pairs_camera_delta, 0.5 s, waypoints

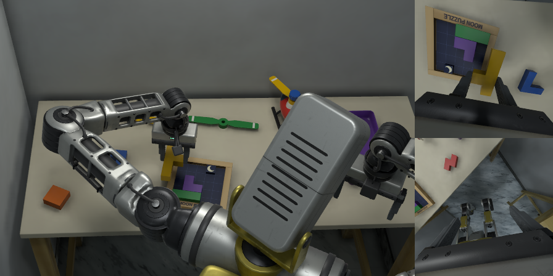R 339 140 1397, -5 64 77, 90 36 -25, 110. L -88 50 1714, -5 64 77, -99 -12 4, 50. Base. Camera 1448, 5 -64 -77

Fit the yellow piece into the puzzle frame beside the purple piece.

R: position x=+0 y=+0 z=+0 | L: position x=+31 y=+17 z=+14 rotation rx=+0.3 ry=+1.2 rz=+1.0 grip=-12 | base forward=+0 left=+0 turn_left=+0.0
